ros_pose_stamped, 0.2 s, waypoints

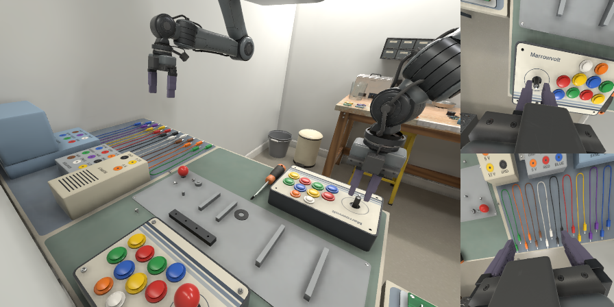R 275 -290 223, 17 0 -99, 0 -100 0, 94. L 238 394 93, 0 0 -100, 0 -100 0, 22. Base. Camera 750 375 400, -71 -51 -48, -60 80 4
right_pose: {position: {x: 0.2748, y: -0.2901, z: 0.2230}, orientation: {x: -0.996, y: -0.001, z: -0.084, w: 0.000}}
right_gripper: {position: 0.0940}
left_pose: {position: {x: 0.2385, y: 0.3938, z: 0.0930}, orientation: {x: -1.000, y: 0.001, z: 0.001, w: 0.000}}
left_gripper: {position: 0.0218}
base: {forward: 0.0000, left: 0.0000, turn_left: 0.000}

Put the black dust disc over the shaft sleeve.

right_pose: {position: {x: 0.2750, y: -0.2897, z: 0.2227}, orientation: {x: -0.996, y: -0.001, z: -0.085, w: 0.000}}
left_pose: {position: {x: 0.2586, y: 0.3664, z: 0.1140}, orientation: {x: -0.997, y: 0.080, z: 0.001, w: 0.000}}
left_gripper: {position: 0.0448}
base: {forward: 0.0000, left: 0.0001, turn_left: 0.000}
